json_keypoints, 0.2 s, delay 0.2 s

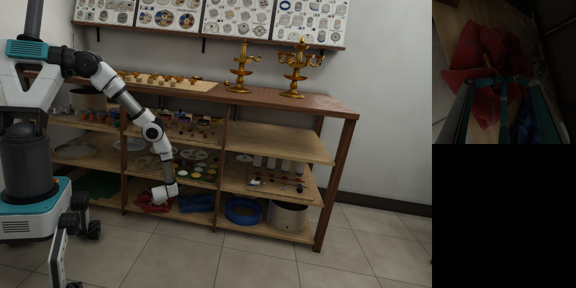R 410 -522 93, 78 -3 -62, 28 -87 40, 0, tips 0 -7 200, 4 2 201, -6 3 201. Base. Camera -1095 -475 1016, 92 -23 -33, -21 -97 10
{"arm": {"points": [315.6, -518.9, 167.6, 407.0, -513.6, 89.3, 412.6, -531.1, 97.2], "thumb": [0.0, -7.1, 200.2], "index": [3.9, 2.2, 200.5], "middle": [-6.0, 3.5, 200.6]}, "base": [0.0, 0.0, 0.000]}

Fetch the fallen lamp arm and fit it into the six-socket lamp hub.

{"arm": {"points": [317.9, -517.7, 168.9, 405.8, -505.2, 85.8, 416.4, -540.5, 101.3], "thumb": [0.0, -18.3, 199.5], "index": [15.5, 8.6, 199.0], "middle": [-15.6, 8.9, 199.3]}, "base": [-0.1, 0.1, 0.000]}
